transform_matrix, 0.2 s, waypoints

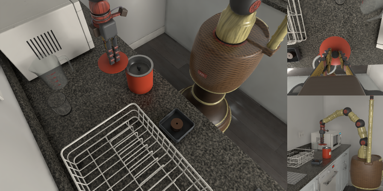R 641 -192 1115, 0 -1 -100, -6 -100 1, 26. Base. Camera 888 324 1666, -33 -43 -84, -75 66 -4
matrix: 0.998 -0.064 0.002 0.641 -0.064 -0.998 -0.007 -0.192 0.003 0.007 -1.000 1.115; gripper: 0.026
base: 0.000 0.000 0.000

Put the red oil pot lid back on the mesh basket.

matrix: 0.998 -0.064 -0.010 0.601 -0.064 -0.998 0.000 -0.160 -0.010 0.000 -1.000 1.119; gripper: 0.021
